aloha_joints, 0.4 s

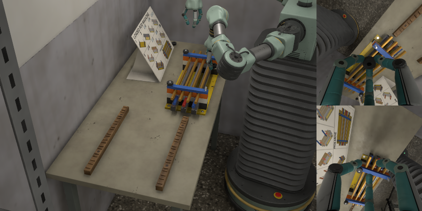R joints 109 11 -108 66 -99 102 17, 589 -58 236, 1 0 -100, -100 -5 -1, 39, tips 0 -28 146, 24 14 146, -24 14 146. L joints 88 71 -65 133 -126 136 94, 329 331 235, 0 0 -100, 15 99 0, 26, tips 0 21 146, 18 -11 146, -17 -10 146. Torso joints 387. Base. Camera -134 1825 1119, 36 -73 -58, -90 -44 0
[1.530, 1.240, -1.140, 2.326, -2.197, 2.377, 1.645, 0.18, 0.000, 0.021, 0.146, 0.018, -0.011, 0.146, -0.017, -0.010, 0.146, 1.899, 0.196, -1.888, 1.159, -1.729, 1.774, 0.296, 0.27, 0.000, -0.028, 0.146, 0.024, 0.014, 0.146, -0.024, 0.014, 0.146, 0.387, 0.000, 0.000, 0.000]

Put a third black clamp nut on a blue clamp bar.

[1.532, 1.230, -1.146, 2.315, -2.203, 2.379, 1.643, 0.08, 0.000, 0.011, 0.142, 0.005, -0.003, 0.140, -0.005, -0.002, 0.139, 1.893, 0.193, -1.891, 1.140, -1.728, 1.776, 0.280, 0.27, 0.000, -0.028, 0.146, 0.024, 0.014, 0.146, -0.024, 0.014, 0.146, 0.387, 0.037, -0.027, 0.130]
